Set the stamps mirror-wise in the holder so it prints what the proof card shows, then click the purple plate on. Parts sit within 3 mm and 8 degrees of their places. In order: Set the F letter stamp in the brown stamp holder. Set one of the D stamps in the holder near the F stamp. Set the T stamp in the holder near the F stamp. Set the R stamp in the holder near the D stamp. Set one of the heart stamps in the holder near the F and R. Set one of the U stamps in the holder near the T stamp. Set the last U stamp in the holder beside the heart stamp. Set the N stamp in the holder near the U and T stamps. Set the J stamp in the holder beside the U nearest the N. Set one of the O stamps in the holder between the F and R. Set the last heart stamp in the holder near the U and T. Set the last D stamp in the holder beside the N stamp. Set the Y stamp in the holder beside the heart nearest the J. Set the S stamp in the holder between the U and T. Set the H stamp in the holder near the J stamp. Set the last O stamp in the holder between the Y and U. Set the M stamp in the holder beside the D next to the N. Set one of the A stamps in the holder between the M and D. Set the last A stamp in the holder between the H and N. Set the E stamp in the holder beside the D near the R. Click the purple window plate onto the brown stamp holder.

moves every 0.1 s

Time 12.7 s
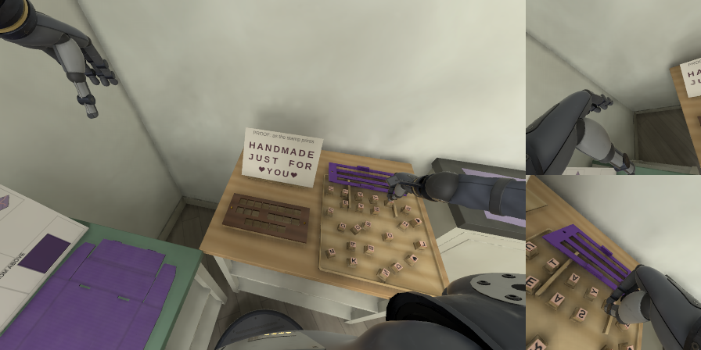C550 R605643347501600500517500599000t515540625i517552626m506544574r490540566l479539559e635548266 L425547339500600500522500402096t515512623i521394624m504394625r487393622l472396602e377539270

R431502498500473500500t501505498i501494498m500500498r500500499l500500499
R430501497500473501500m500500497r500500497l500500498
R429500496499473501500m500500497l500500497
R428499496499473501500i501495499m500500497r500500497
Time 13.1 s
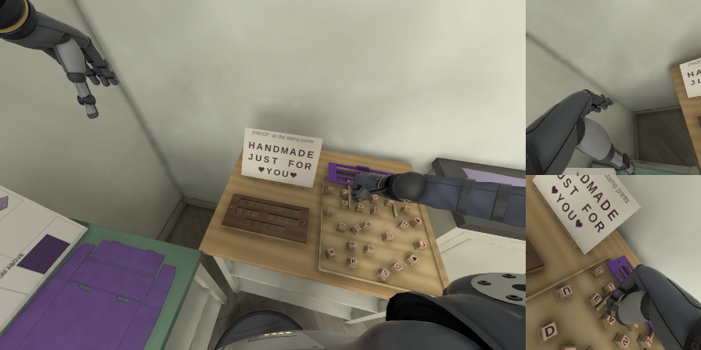C550 R574644345500600500476500597000t515540624i517551625m506544571r490540563l479539557e633557271 L425547339500600500522500402096t515512623i521394624m504394625r487393622l472396602e376539269

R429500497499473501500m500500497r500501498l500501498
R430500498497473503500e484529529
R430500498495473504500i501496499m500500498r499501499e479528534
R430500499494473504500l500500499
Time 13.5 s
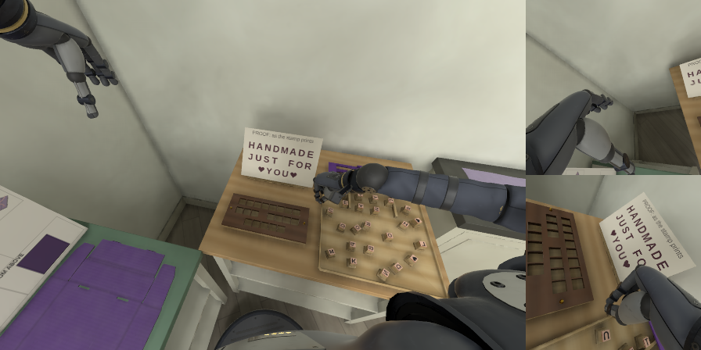C550 R543644344497600494440503580000t515540624i517551626m506544568r490541561l479540555e625570283 L424547339500600500522500402096t515512623i521394624m504394625r487393622l472396602e376539269

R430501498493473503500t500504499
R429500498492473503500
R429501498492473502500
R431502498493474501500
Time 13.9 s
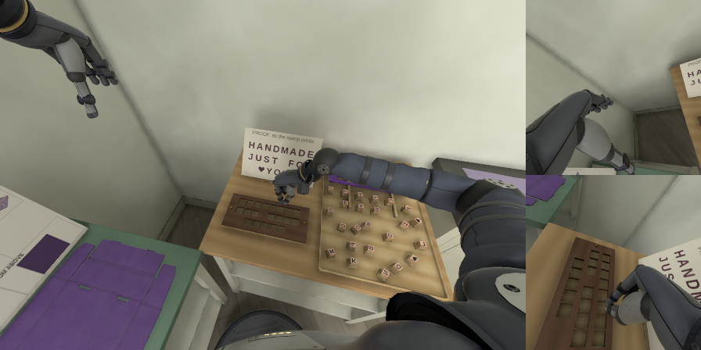C550 R512644342499598481413508548000t515539625i518550625m506544568r490541561l478540555e607583302 L425547339500600500522500402096t515512623i521394624m504394625r487393622l472396602e376539269

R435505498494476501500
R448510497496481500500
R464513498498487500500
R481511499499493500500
